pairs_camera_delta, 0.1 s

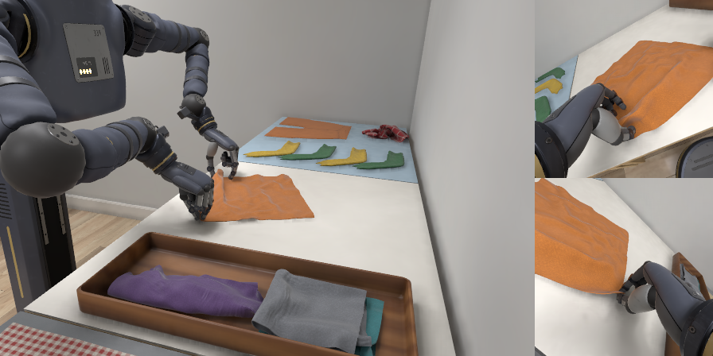R -151 83 883, 4 92 39, 100 -2 -5, 0, tips 16 42 123, 17 52 124, 7 45 63, -10 43 56, -22 42 51. L -129 -9 1139, -5 99 10, -96 -7 25, 24, tips 16 -19 123, 16 -72 124, 6 -44 72, -10 -40 64, -21 -39 57. Base. Camera 401, 4 -94 -34

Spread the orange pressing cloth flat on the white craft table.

R: position x=+0 y=+0 z=+0 rotation rx=+0.0 ry=+0.0 rz=+0.1 thumb thumb_x=+1 thumb_y=+11 thumb_z=-4 index index_x=+2 index_y=-11 index_z=-5 middle middle_x=+0 middle_y=+0 middle_z=+0 ring ring_x=+0 ring_y=+0 ring_z=+0 little little_x=+0 little_y=+0 little_z=+0 | L: position x=-1 y=+3 z=+2 rotation rx=+0.6 ry=-0.5 rz=+1.3 grip=-16 thumb thumb_x=+0 thumb_y=-14 thumb_z=-2 index index_x=+1 index_y=+12 index_z=-2 middle middle_x=+0 middle_y=+0 middle_z=-3 ring ring_x=+0 ring_y=+0 ring_z=-3 little little_x=+1 little_y=+0 little_z=-2 | base forward=+0 left=+0 turn_left=+0.0
